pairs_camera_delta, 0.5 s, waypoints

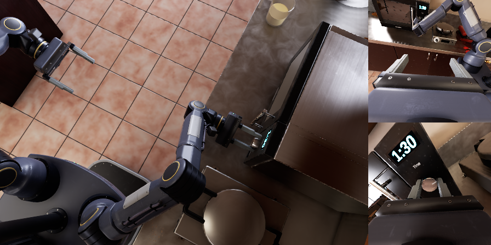R 237 67 916, 89 44 -11, -40 87 30, 41. L -331 -152 865, 82 52 23, -45 84 -30, 110. Camera 1981, 0 -25 -97

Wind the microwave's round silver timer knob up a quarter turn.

R: position x=+0 y=+0 z=+0 rotation rx=-0.4 ry=-0.1 rz=-0.5 grip=+21 | L: position x=+0 y=+0 z=-1
